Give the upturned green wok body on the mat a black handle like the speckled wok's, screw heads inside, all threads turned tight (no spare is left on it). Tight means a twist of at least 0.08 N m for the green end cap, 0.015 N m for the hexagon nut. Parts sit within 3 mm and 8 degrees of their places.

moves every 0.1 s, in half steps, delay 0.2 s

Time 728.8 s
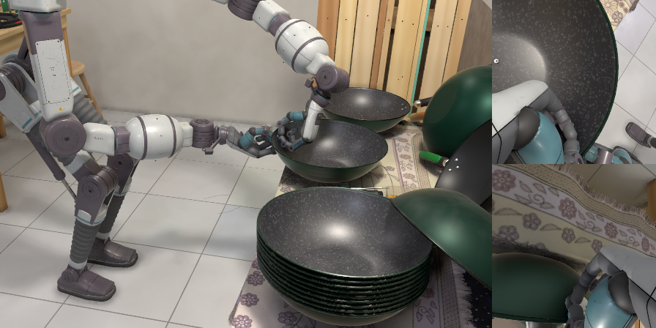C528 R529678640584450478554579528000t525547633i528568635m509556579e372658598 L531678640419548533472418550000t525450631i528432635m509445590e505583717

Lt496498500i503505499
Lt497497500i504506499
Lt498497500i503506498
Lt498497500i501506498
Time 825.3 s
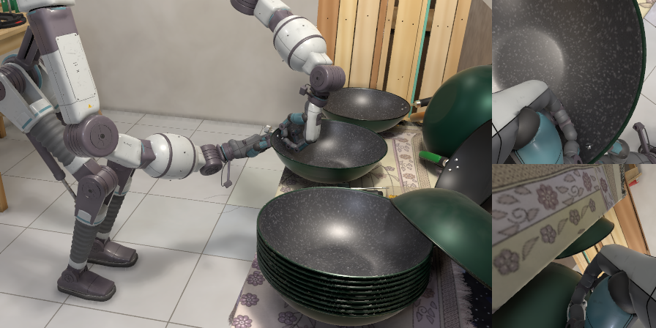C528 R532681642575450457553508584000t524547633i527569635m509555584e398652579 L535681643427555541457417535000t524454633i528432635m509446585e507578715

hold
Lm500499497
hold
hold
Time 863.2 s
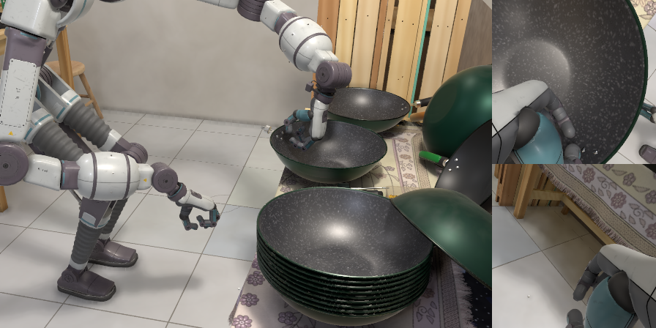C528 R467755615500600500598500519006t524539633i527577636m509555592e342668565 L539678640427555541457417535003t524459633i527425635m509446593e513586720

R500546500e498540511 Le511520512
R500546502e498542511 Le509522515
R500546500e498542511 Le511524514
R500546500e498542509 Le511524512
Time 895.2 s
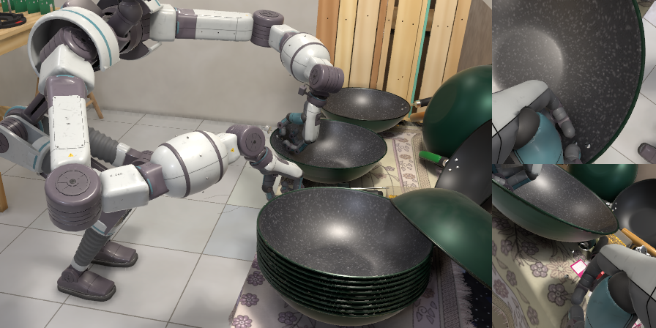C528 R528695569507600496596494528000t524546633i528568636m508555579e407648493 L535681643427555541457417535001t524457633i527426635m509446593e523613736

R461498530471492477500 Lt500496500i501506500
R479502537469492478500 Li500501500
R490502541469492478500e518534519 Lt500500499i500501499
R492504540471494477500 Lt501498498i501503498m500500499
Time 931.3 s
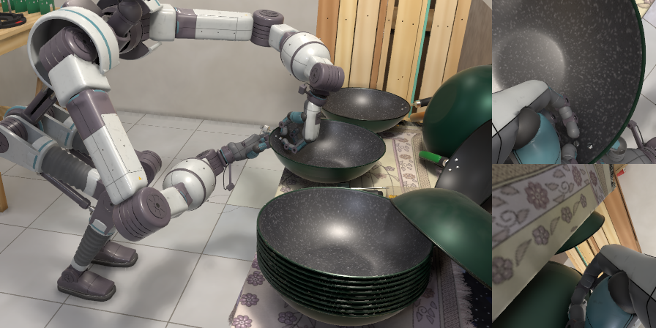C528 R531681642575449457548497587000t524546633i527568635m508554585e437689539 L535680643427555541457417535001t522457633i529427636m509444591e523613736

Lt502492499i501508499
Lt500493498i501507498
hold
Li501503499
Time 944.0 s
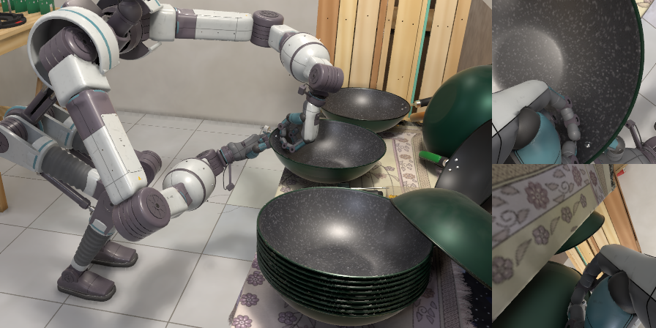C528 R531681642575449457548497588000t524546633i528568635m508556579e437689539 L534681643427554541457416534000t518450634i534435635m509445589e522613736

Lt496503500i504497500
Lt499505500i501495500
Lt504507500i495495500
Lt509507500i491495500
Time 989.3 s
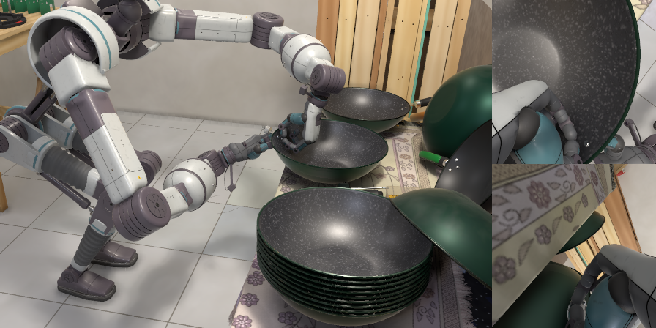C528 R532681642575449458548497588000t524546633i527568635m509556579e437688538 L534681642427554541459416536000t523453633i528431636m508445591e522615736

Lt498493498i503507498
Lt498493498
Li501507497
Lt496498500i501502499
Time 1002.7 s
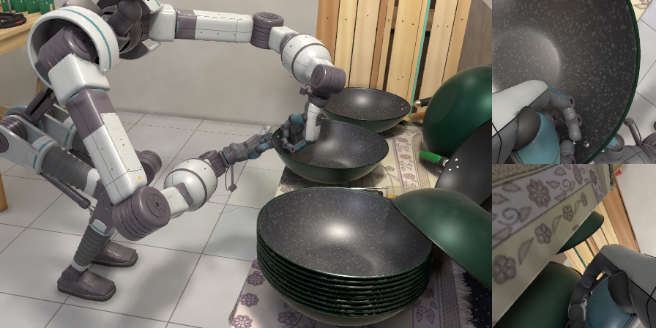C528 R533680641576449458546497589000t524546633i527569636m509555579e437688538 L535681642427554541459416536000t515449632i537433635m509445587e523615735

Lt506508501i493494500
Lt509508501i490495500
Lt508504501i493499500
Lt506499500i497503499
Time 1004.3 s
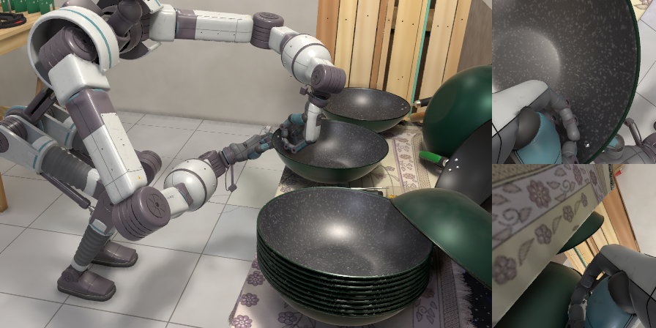C528 R533681641576450459546497589000t524546633i527569636m509555579e437688538 L535681642427554541459416536000t519450634i533435635m509445587e523615735

Lt494502500i504497500
Lt495503500
Lt499506500i500495500
Lt505508501i495494500
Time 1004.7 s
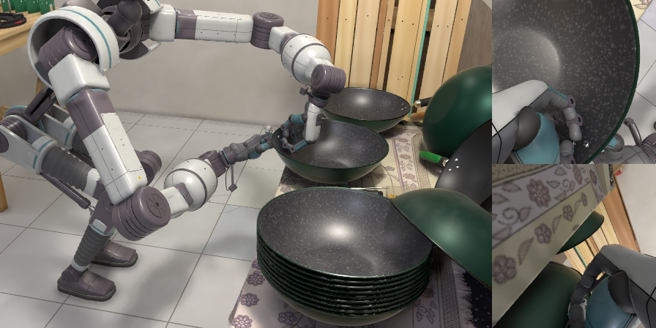C528 R533680641576449459546497589000t524546633i527569636m509555579e437688538 L535681642427554541459416536000t514450632i537433635m509445587e523615735

Lt509508501i491494500
Lt509505501i492497500
Lt506501501i495501500
Lt503496500i499506499
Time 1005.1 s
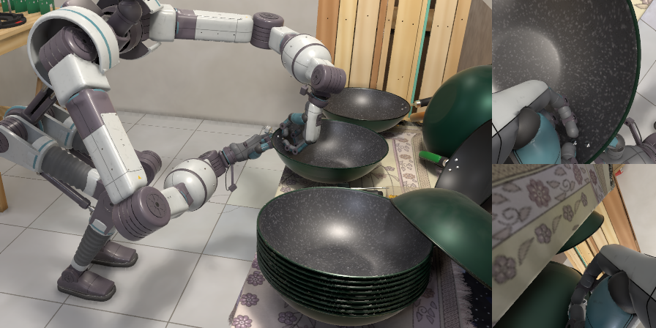C528 R533680641576450458546497589000t524546633i527569636m509555579e437688537 L535681642427554541459416536000t522456633i529427635m509445587e523615735

Lt502492499i501508499
Lt500493498i501507498
Li501506498
Lt499494498
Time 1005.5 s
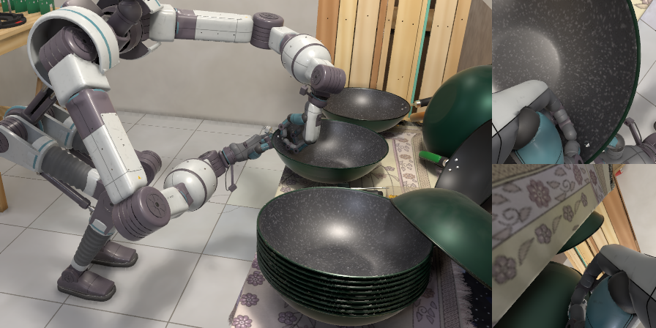C528 R533681641576450459546497589000t524546633i527569636m509555579e437688537 L535681642427554541459416536000t525454634i528432635m509445587e522615736

Lt498493498i502506498
hold
Lt497492497i503507498
Lt498492497
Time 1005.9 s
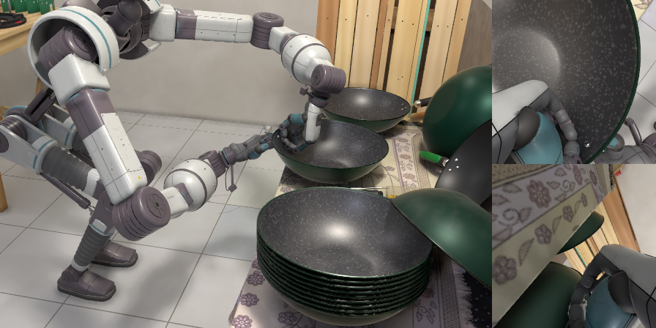C528 R533681641576450459546497589000t524546633i527569636m509555579e437688537 L535681642427554541459416536000t522453634i529432636m509445587e523615736

Lt498492497i502507498
Lt499491497i501507497
Lt497497499i503502499
Lt495499499i504500499
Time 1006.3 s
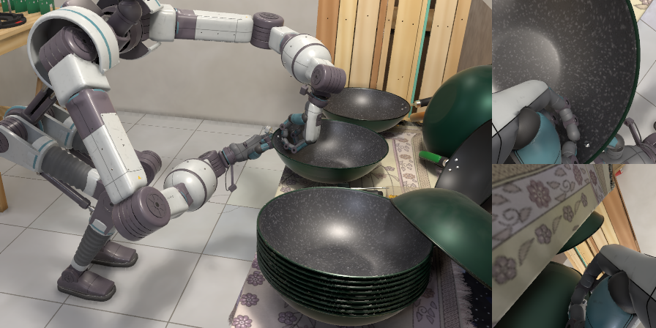C528 R533681641576450459546497589000t524546633i527569636m509555579e437688538 L535681642427554541459416536000t519452634i533434636m509445587e523615735

Lt495503499i504497500
Lt497505500i502496500
Lt502507500i497494500
Lt507508501i492494500
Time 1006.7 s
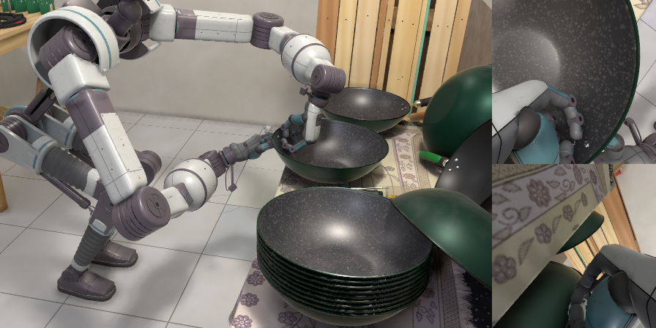C528 R533680641576450458546497589000t524546633i527569636m509555579e437688537 L535681642427554541459416536000t515450632i537433635m509445587e523615735

Lt510507501i491495500
Lt507503501i493499500
Lt504498500i497504499
Lt502493499i500507499
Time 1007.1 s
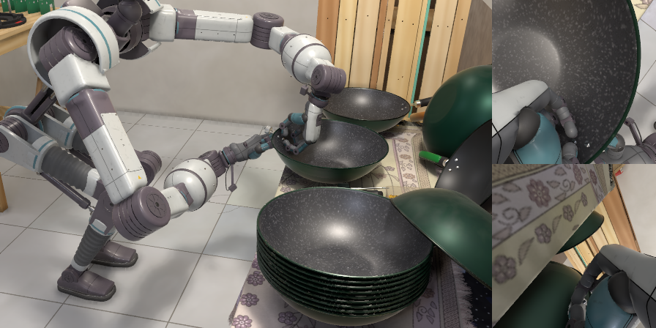C528 R533680641576450458546497589000t524546633i527569636m509555579e437688537 L535681642427554541459416536001t524457633i528427635m509445587e523615736

Lt501492499i501508499
Lt500494499
Lt499494498i501506498
Lt498494497i502506497
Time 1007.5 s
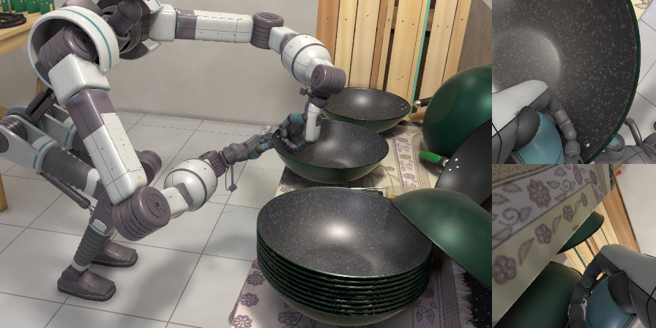C528 R533681641576450459546497589000t524546633i527569636m509555579e437688537 L535681642427554541459416536000t525454634i527432635m509445587e522615736

Lt498493497i503506497
Lt497493497
Lt498492498i503507498
Lt498492498i502507498
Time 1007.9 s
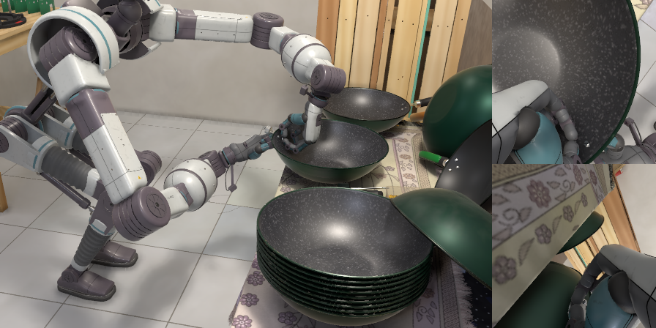C528 R533681641576450459546497589000t524546633i527569636m509555579e437688537 L535681642427554541459416536000t522453634i530432635m509445587e523615736

Lt499492498i501507498
Li500507497
Lt497501499i503501499
Lt495503500i504498500
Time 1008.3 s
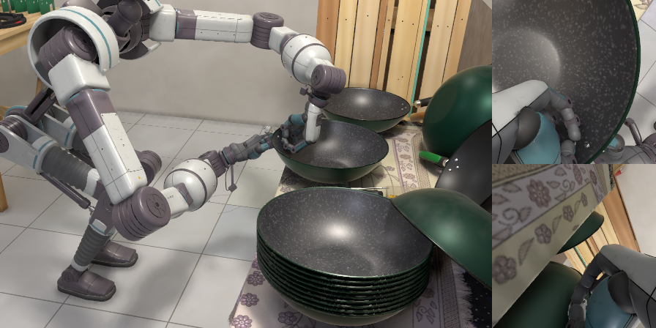C528 R533681641576450458546497589000t524546633i527569636m509555579e437688538 L535681642427554541459416536000t517449634i534435635m509445587e523615735

Lt496504500i503496500
Lt500506500i499494500
Lt506508501i494494500
Lt510508501i491495500
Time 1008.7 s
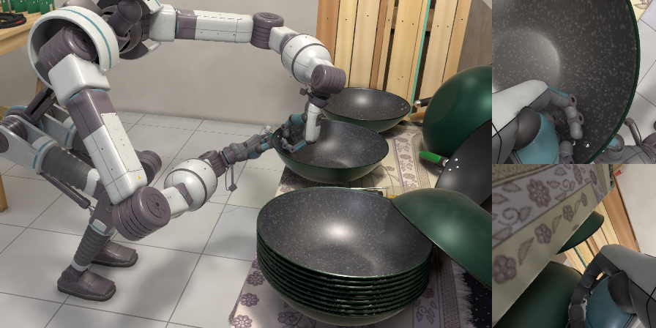C528 R533681641576450458546497589000t524546633i527569636m509555579e437688538 L535681642427554541459416536000t514450632i537432635m509445587e523615735

Lt509505501i492498500
Lt506500500i496502499
Rt501504499i501493496m500501500 Lt502494499i499506499
Lt501492499i501508499
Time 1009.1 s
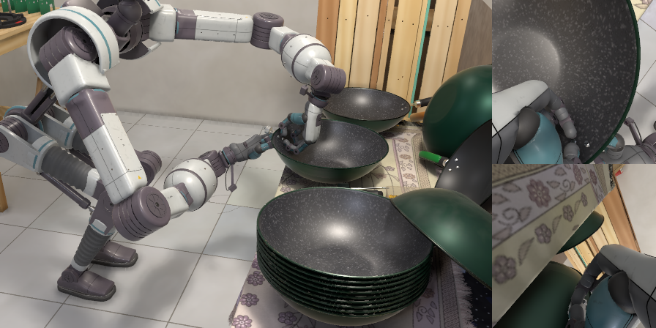C528 R533681641576450458546497589000t524546633i527569636m509555579e437688537 L535681642427554541459416536000t525457633i527428635m509445587e522615736

Lt500493499
Lt499494499i501506498
Lt498494498
Li502506497
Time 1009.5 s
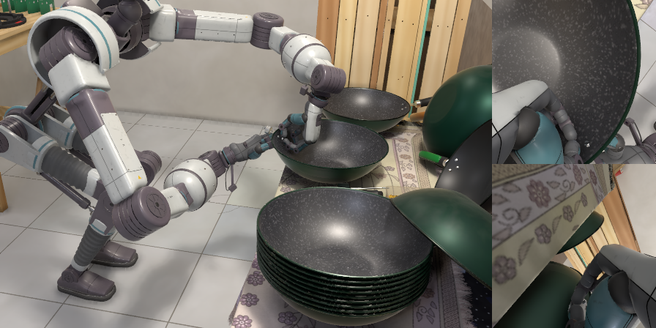C528 R533681641576450458546497589000t524546633i527568636m509556579e437688537 L535681642427554541459416536000t525453634i528432636m509445587e522615736

Lt497493497i503506497
Li504507497
Lt498492497
Lt499492498i501507498
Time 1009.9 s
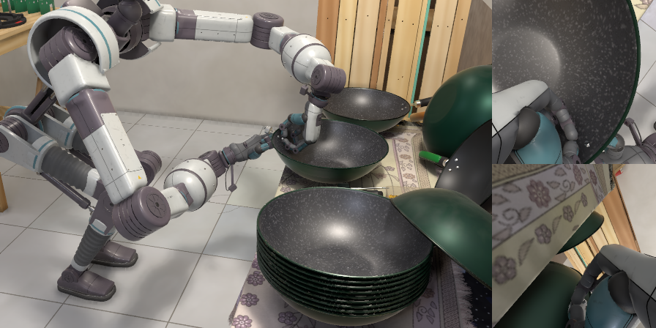C528 R533681641576450458546497589000t524546634i527568635m509556579e437688538 L535681642427554541459416536000t520452634i532433635m509445587e522615736

Li500507498
Lt496498500i502502500
Lt495501499i505498500
Lt495503500i504496501
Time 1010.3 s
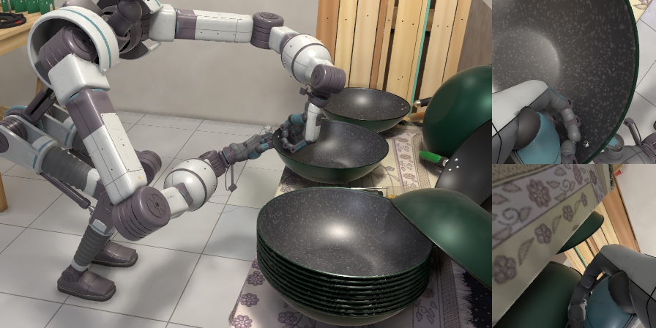C528 R533680641576449458546497589000t524546634i527568635m509556579e437688538 L535681642427554541459416536000t518449634i533437635m509445587e523615735

Lt498506500i501495500
Lt503508501i496494500
Lt508509501i492494500
Lt509507501i491495500
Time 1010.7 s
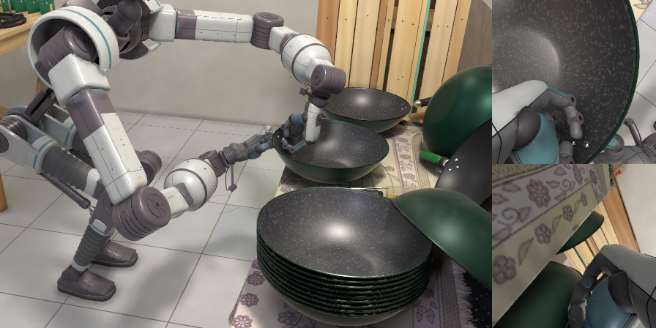C528 R533681642576450458546497589000t524546634i527568635m509556579e437688538 L535681642427554542459416536000t517452632i534430635m509445587e523615735

Lt506503501i494500500
Lt504496499i498504499
Rt501506497i501495497 Lt502492498i501507499
Lt500492498i501508498
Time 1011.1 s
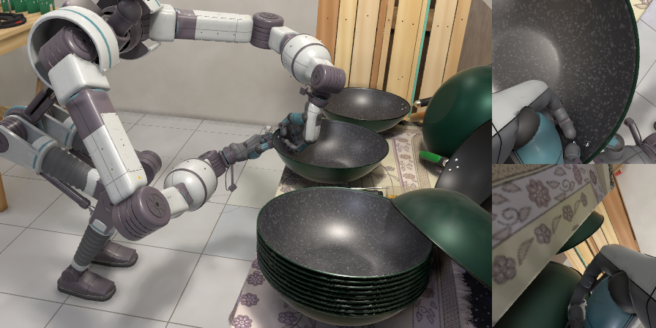C528 R533681642576450458546497589000t524546634i527568635m509556579e437688538 L535681642427554541459416536000t525456633i527429635m509445587e522615736

hold
Lt498494499
Lt498494498i502507498
Lt498493498i503507498
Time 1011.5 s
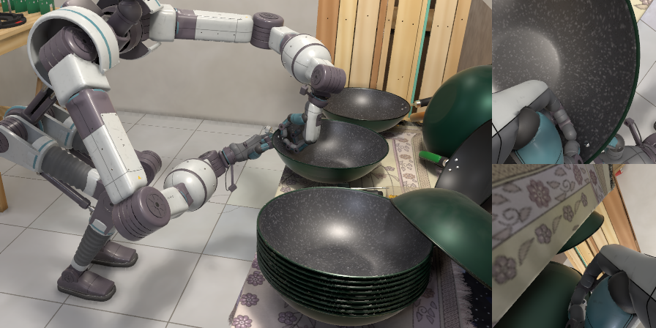C528 R533681641576450458546497589000t524546634i527568635m509556579e437688537 L535681642427554541459417536000t524453634i527431635m509445587e522615736

Lt497493497
Lt498492497i503507497
Lt498492497i502507497
Lt499492497i501507497
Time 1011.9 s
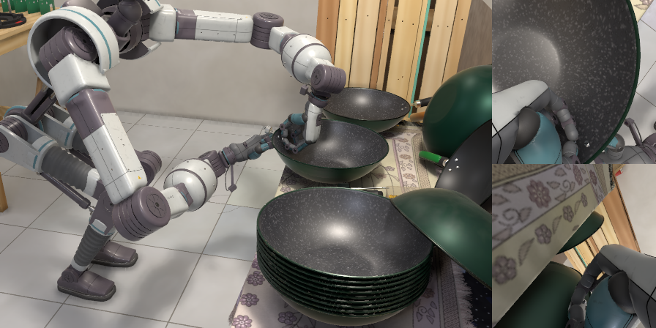C528 R533681641576450458546497589000t524546634i527568635m509556579e437688537 L535681642427554541459416536000t520452634i532433636m509445587e523615736

Lt497497499i502503499
Lt495500500i503500500
Lt495502500i505497501
Lt497504500i503496501
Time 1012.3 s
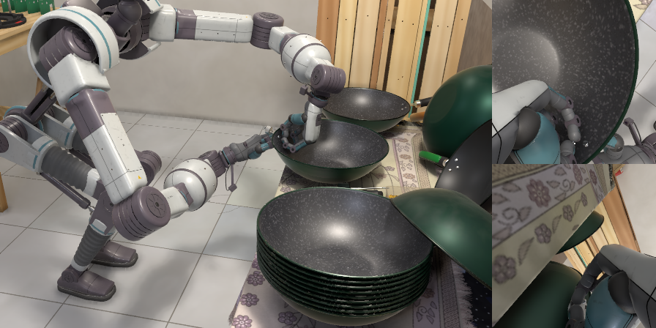C528 R533680641576449458546497589000t524546634i527568635m509556579e437688538 L535681642427554541459416536000t517449633i534436634m509445587e523615735

Lt501507500i498494500
Lt506508501i493494500
Lt509507501i491494500
Lt508504501i493498500
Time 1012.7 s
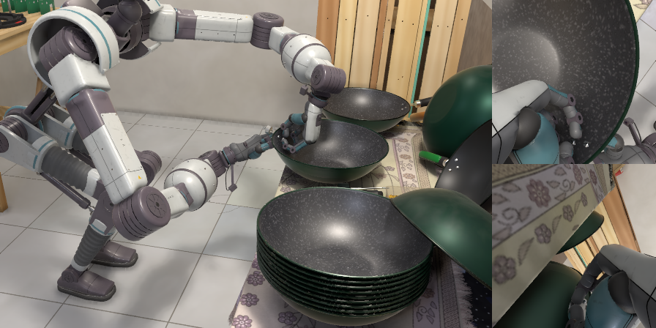C528 R533681642576450458546497589000t524546634i527569635m509556579e437688538 L535681642427554541459416536000t517453632i534430635m509445587e523615735

Lt505500500i496503499
Lt503494499i500507499
Lt502492499i501508499
Lt500493499
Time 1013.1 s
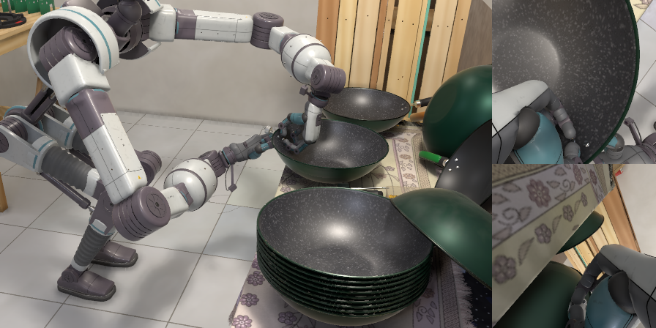C528 R533681641576450458546497589000t524546634i527568635m509556579e437688537 L535681642427554541459416536000t525454632i527430635m509445587e522615736

Lt499494499i501507498
Lt498494498i502507497
Lt497494498
Lt497493497i503507497
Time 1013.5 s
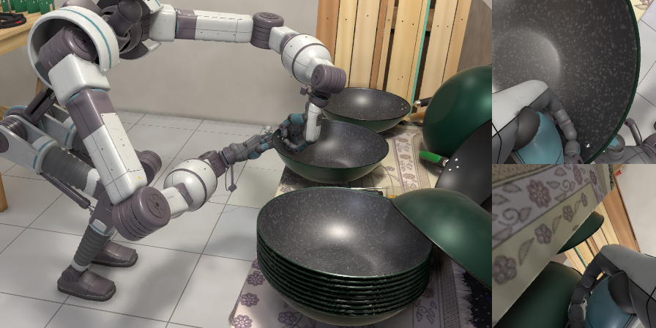C528 R533681641576450458546497589000t524546634i527569635m509556579e437688537 L535681642427554541459416536000t524453634i528431636m509445587e523615736

hold
Lt498492498i502507498
hold
Lt499492497i501507497
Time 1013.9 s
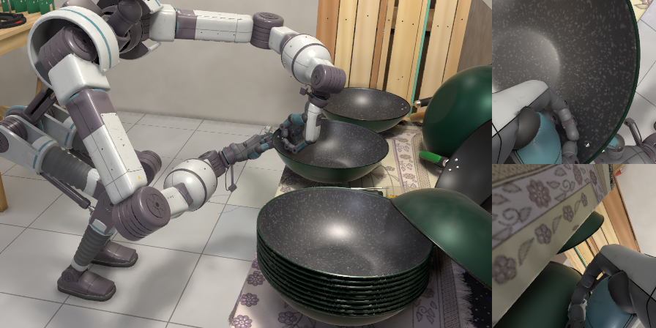C528 R533681641576450458546497589000t524546633i527569635m509556579e437688537 L535681642427554541459416536000t520452634i532433636m509445587e522615736

Lt500495498i501505498
Lt497498499i502502498
Lt495501499i504498499
Lt495503500i503496500
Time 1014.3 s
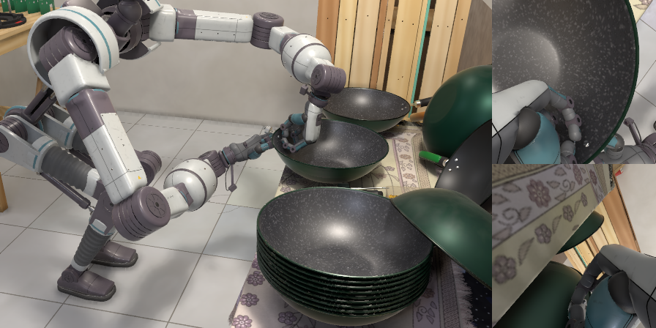C528 R533681641576450458546497589000t524546634i527569635m509556579e437688537 L535681642427554541459416536000t518450634i534436635m509445587e523615735

Lt499506500i500495500
Lt504508501i495494501
Lt507508501i492494501
Lt499500500i501500500
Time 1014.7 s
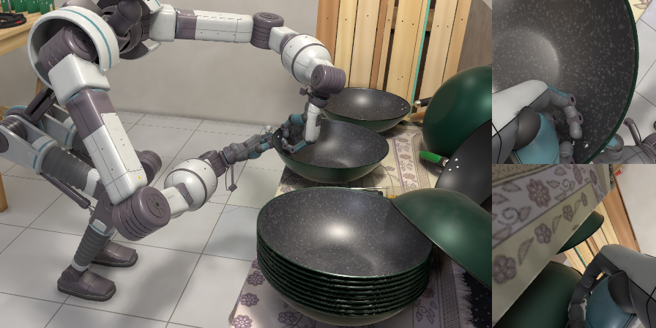C528 R533680641576450458546497589000t524546634i527569635m509556579e437688538 L535681642427554541459416536000t517452632i535431635m509445587e523615735

Lt499500500i501500500m500500502
Lt503502500i497497500m500501505
Lt503504501i493495501m500501505
Lt505504501i493495501
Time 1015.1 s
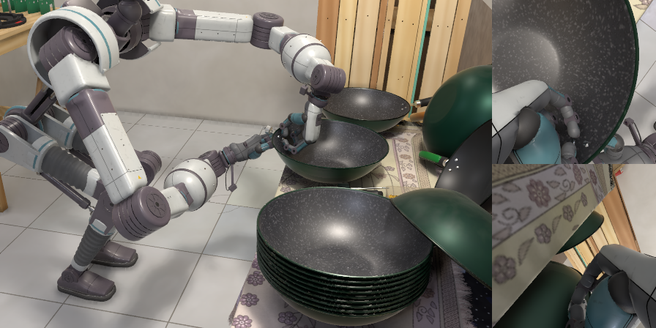C528 R533680641576450458546497589000t524546634i527569635m509556579e437688538 L535681642427554541459417536000t520454632i533429635m509445589e522615736

Li496497501
R502502500 L502502502i497497501
Li497497501
Li497498501
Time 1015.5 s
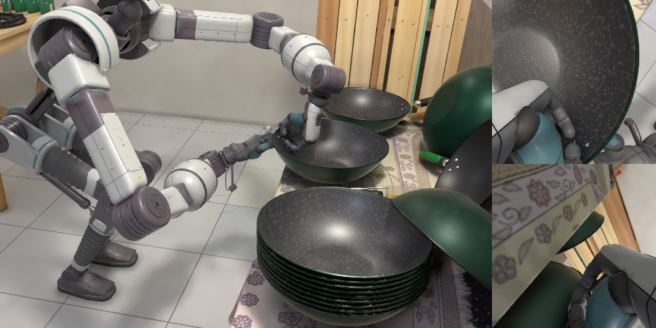C528 R533681641576449458546497589000t524546634i527569635m509556579e437688538 L535681642427554541459417536002t524458633i527425635m509446593e522615736

hold
L500502500
hold
hold
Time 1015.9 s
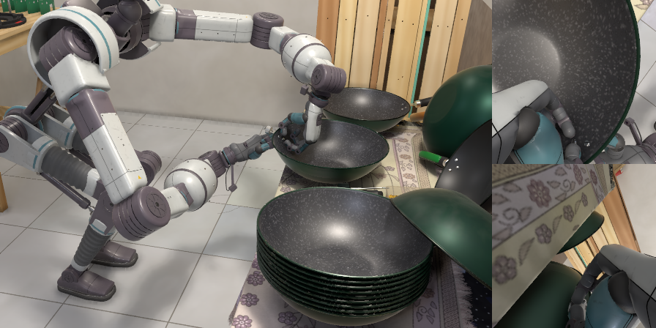C528 R533681641576449458546497589000t524546634i527569635m509556579e437688538 L535681642427554541459417536003t525458633i527425635m509446593e522615736

Lt500496500i500502501
Lt499495500i500504501
hold
Lt500496500i501505500
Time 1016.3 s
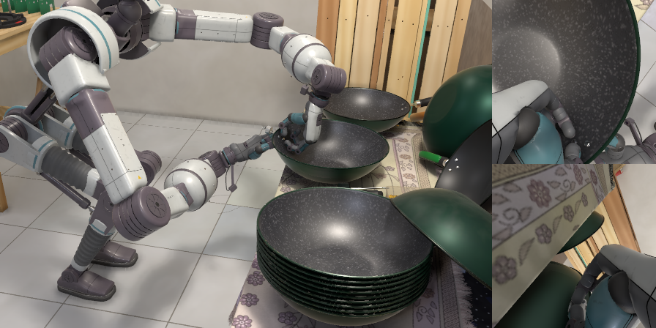C528 R533681641576449458546497589000t524546634i527569635m509556579e437688538 L535681642427554541459417536000t524456633i527427635m509446593e523615736

Lt500497500i500505500
Lt500501500i500505500
Lt500500499i500501499
Lt501497497i501502498m500500498
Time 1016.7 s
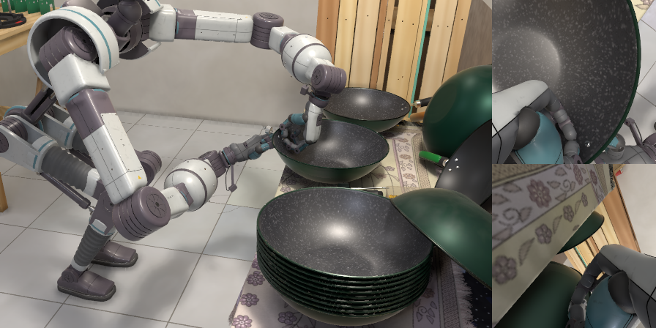C528 R533681641576450459546497589000t524546634i527569635m509556579e437688538 L535681642427554541459417536000t524454634i527432636m509446593e523615736

Lt501495497i501502497m500501496
L500500500t501496498i501503498
Lm500500496
Lm500500496
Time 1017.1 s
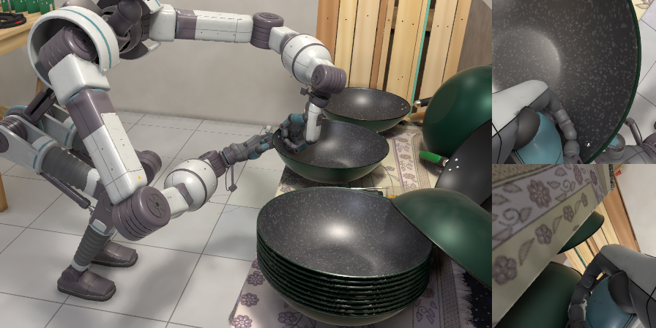C528 R533681641576450458546497589000t524546634i527569635m509556579e437688538 L535681642427554541459416536000t524453633i528431635m509446589e522615736

Lm500500496
hold
Lm500500496
hold
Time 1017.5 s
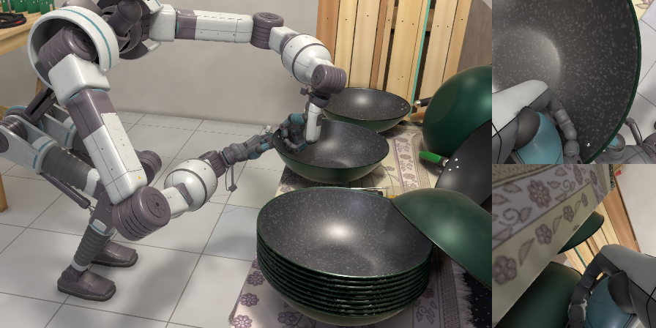C528 R533681641576449458546497589000t524546634i527569635m509556579e437688538 L535681642427554541459416536000t524453633i528431635m509446585e522615736

Lm500500496
hold
Lm500499498
hold
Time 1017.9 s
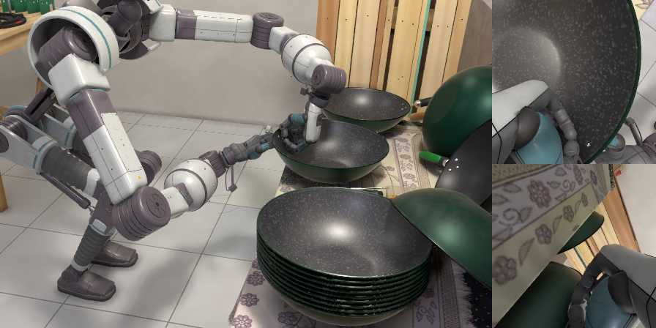C528 R533681641576450458546497589000t524546634i527569635m509556579e437688538 L535681642427554541459416536000t524453633i528431635m509445580e522615736

hold
Lt500499499i500501499m500501502
Lt500504500i501496500m500501503
Lt500505500i501495500m500501504
Li500496500m500500504
Lt501502500i498498500
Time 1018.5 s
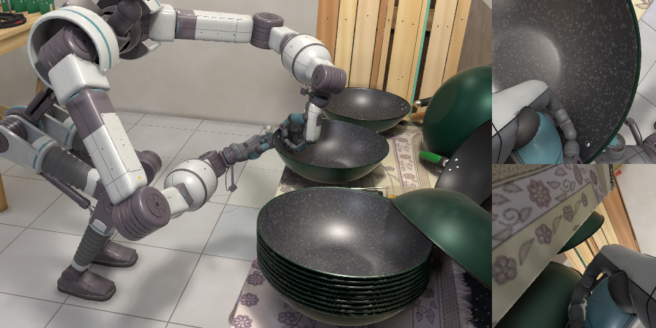C528 R533681641576450458546497589000t524546634i527569635m509556579e437688538 L535681642427554541459416536000t524457633i529427635m509446583e523615736

Lt502501500m500500503
Lt502499500
Lt501497500i500503500m500500502
Lt501493499i501506499
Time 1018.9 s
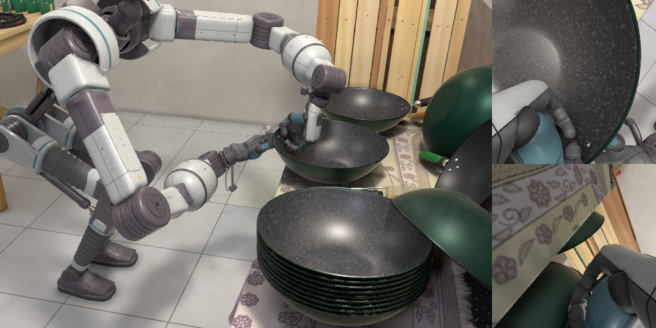C528 R533681641576450458546497589000t524546634i527569635m509556579e437688538 L535681642427554541459416536001t526458633i527427635m509446586e523615735

Lt500491498i501509499
Lt499493498i501507498m500500501
hold
Lt499494498i502506497
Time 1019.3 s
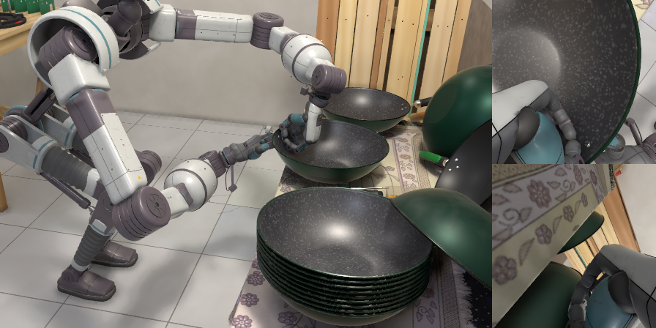C528 R533681641576450458546497589000t524546634i527569635m509556579e437688538 L535681642427554541459416536000t525454633i527431636m509446587e523615735

Rt501506497i501495498 Lt498494498
Lt497493497i503507497m500500501
Lt497492497i503507497
Lt497491497i503508497
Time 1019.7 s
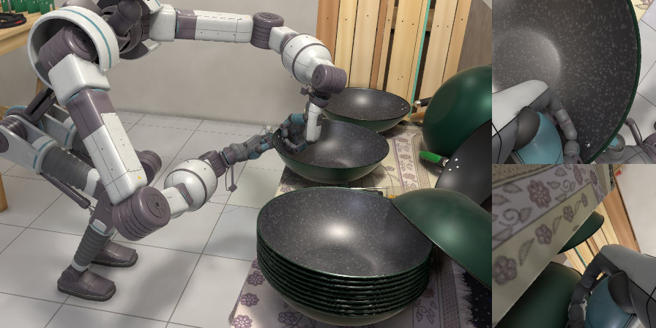C528 R533681642576450459546497589000t524546634i527569635m509556579e437688538 L535681642427554541459416536000t523453633i529431636m509446588e523615735

hold
Li501508497
Lt497497499i502503499
Lt495499499i504501499
